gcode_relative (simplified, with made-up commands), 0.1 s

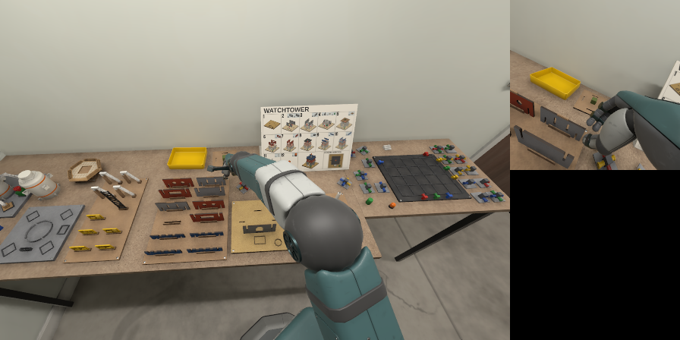R 199 706 103, -27 21 -94, 61 79 0, 14, tips 15 32 124, 24 61 125, 7 62 125. Base. Head 52 50. Camera -13 234 732, 39 51 -77, 79 -61 0

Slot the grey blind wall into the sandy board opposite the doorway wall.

M100 (base) -1.7 0.0 0.1
